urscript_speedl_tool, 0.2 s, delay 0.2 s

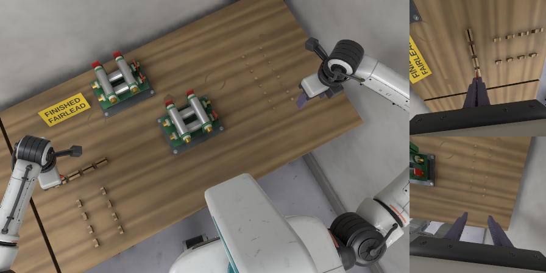R 302 949 347, 0 100 0, 89 0 46, 60. L -452 1022 133, -23 97 -10, 41 1 -91, 3. Base. Camera 1128, 0 97 24, 100 1 0

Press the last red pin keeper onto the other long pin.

speedl(in_tool([0.000, 0.000, 0.000, 0.00, 0.00, 0.00]), a=5) # right
rq_move(135) # right
speedl(in_tool([0.217, -0.050, -0.099, 0.17, 0.01, 0.67]), a=5) # left
rq_move(255) # left
set_base([0.000, 0.000, 0.00])
